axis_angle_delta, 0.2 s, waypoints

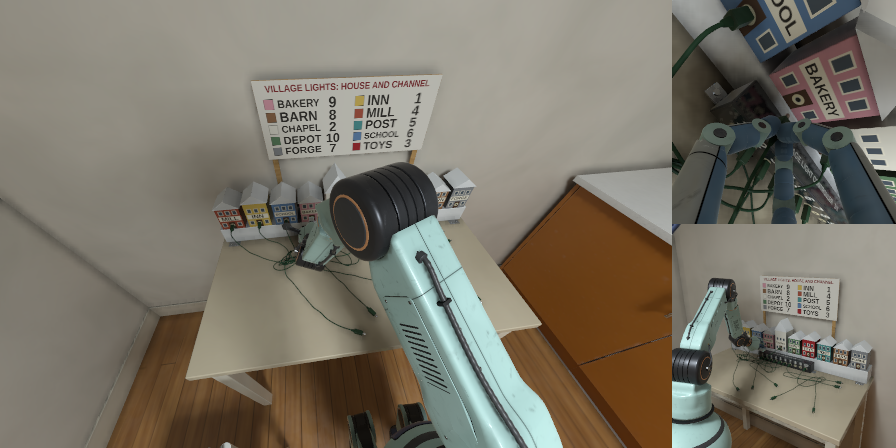R 635 202 904, 88 -3 -48, 21 -87 44, 2, tips 0 -12 145, 1 1 140, -12 7 146. Base. Camera 54 198 1503, 69 -10 -71, -14 -99 0

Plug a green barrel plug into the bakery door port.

position: 0.3 0.0 0.0; rotation: 0.34 -0.94 0.01 0.6; gripper: 0.0; thumb: 0.0 1.4 -0.8; index: -0.6 -0.5 -0.5; middle: 1.6 -1.6 -1.2
